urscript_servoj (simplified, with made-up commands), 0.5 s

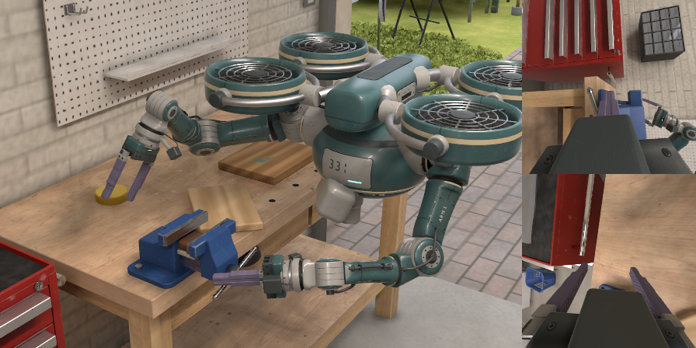R joints 59 58 -21 91 48 -107 94, 422 -431 140, 43 -25 -87, -90 -6 -43, 80. L joints 39 8 -39 73 88 -34 30, 477 -102 59, 44 -88 -14, 4 -14 99, 0. Torso joints 510. Camera 1519 713 891, -75 -51 -41, -56 83 0
right: servoj([1.0327, 1.0072, -0.3674, 1.5844, 0.8302, -1.8715, 1.6451])
right: rq_move(0)
left: servoj([0.6772, 0.1326, -0.6805, 1.2664, 1.5334, -0.5939, 0.5222])
left: rq_move(255)
set_torso([0.510])

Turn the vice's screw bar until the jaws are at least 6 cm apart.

right: servoj([1.0266, 1.0113, -0.3640, 1.5906, 0.8345, -1.8732, 1.6477])
left: servoj([0.6107, 0.2047, -0.7911, 1.3214, 1.4460, -0.7099, 0.5950])
left: rq_move(254)
